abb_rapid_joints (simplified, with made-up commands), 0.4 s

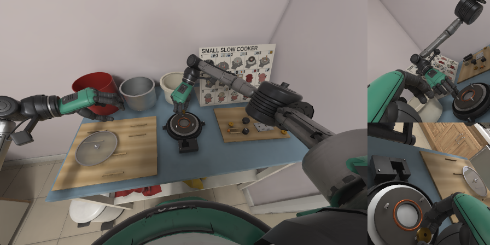R joints 73 16 -70 47 102 -95 -103, 522 -78 68, 0 0 -100, -66 75 0, 18, tips 15 30 124, 24 62 125, 6 62 125, -10 43 56, -22 42 51. L joints 8 42 5 115 105 -70 -54, 426 175 198, 20 -55 -81, -27 77 -58, 46, tips 15 -16 125, 24 -77 125, 6 -77 125, -10 -40 66, -21 -39 60. Torso joints 314. Base. Head -9 48. Camera 102 -12 513, 61 -10 -79, -16 -99 1
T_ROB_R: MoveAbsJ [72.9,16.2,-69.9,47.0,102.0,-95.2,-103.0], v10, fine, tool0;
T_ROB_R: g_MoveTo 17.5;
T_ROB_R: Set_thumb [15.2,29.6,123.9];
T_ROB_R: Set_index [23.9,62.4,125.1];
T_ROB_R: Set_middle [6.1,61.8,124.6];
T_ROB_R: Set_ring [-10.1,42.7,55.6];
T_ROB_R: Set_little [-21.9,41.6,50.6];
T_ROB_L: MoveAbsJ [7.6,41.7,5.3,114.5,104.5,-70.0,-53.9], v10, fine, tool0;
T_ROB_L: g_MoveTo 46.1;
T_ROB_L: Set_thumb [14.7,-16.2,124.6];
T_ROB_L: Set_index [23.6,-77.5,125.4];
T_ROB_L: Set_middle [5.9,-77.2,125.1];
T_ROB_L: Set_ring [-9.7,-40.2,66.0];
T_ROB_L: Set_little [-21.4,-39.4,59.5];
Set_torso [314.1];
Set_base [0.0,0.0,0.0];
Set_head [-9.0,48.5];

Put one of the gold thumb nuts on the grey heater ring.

T_ROB_R: MoveAbsJ [72.4,14.9,-70.2,44.6,101.5,-95.2,-104.1], v30, fine, tool0;
T_ROB_R: g_MoveTo 2.7;
T_ROB_R: Set_thumb [16.8,39.3,121.2];
T_ROB_R: Set_index [22.9,56.7,123.4];
T_ROB_R: Set_middle [6.0,58.1,122.8];
T_ROB_R: Set_ring [-10.2,43.0,55.2];
T_ROB_R: Set_little [-21.5,41.6,50.6];
T_ROB_L: Set_thumb [15.0,-16.0,124.6];
T_ROB_L: Set_index [23.6,-76.7,125.4];
T_ROB_L: Set_middle [5.9,-76.4,125.1];
T_ROB_L: Set_ring [-9.7,-40.2,65.7];
T_ROB_L: Set_little [-21.2,-39.5,59.6];
Set_base [0.2,0.0,0.0];
